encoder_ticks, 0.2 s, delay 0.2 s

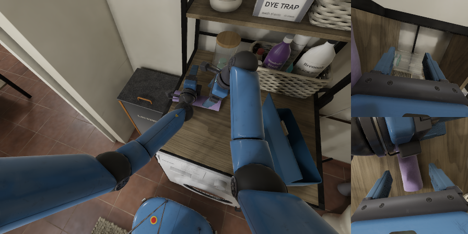R joints -17 32 73 17 -90 104, 669 16 1025, 12 35 -93, 99 4 15, 84. L joints -17 17 62 -104 -25 18, 765 110 1022, 99 12 -11, 11 2 99, 64. Torso joints 831. Base. Camera 255 -26 1555, 44 22 -87, 37 -93 -5
1859,2411,2876,2238,1029,3236,84,1853,2244,2750,863,1765,2253,64,831,0,0,2048

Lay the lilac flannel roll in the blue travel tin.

1861,2419,2859,2240,1036,3232,84,1862,2276,2689,804,1760,2309,64,830,0,0,2048
